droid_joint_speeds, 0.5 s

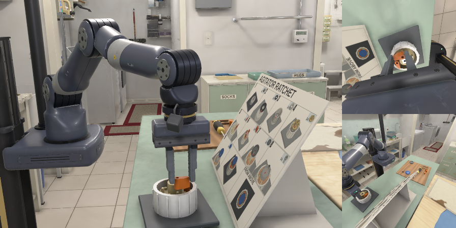R joints 56 66 29 0 85 28, 427 -542 977, 0 0 -100, -99 -10 0, 31. Torso joints 528. Base. Camera 377 -1206 1269, 5 97 -23, 100 -6 -3

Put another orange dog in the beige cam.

[0.00, 0.02, 0.04, 0.00, -0.05, 0.00, 0.81, 0.000, 0.000, 0.000, 0.000]
